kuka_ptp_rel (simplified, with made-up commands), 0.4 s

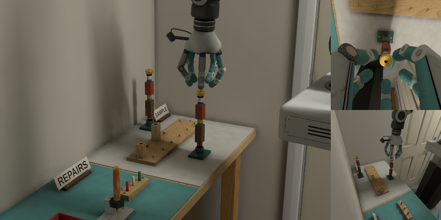R joints 8 14 120 0 43 125, 510 -61 233, 4 0 -100, -68 -73 -3, 47, tips 0 -32 147, 30 -10 146, 18 25 146, -18 25 146, -30 -9 147. Torso joints 824. Camera -236 1257 683, 52 -79 -34, -84 -55 0

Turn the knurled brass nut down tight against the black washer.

PTP_REL {A1 -0.14, A2 -13.14, A3 12.14, A4 -0.42, A5 -13.81, A6 0.46}
GRIP(81.4)
SET_thumb({thumb_x 0.0, thumb_y -14.2, thumb_z 0.1})
SET_index({index_x 12.6, index_y -4.3, index_z 0.0})
SET_middle({middle_x 8.2, middle_y 11.2, middle_z 0.0})
SET_ring({ring_x -8.2, ring_y 11.2, ring_z 0.0})
SET_little({little_x -12.5, little_y -4.9, little_z 0.0})
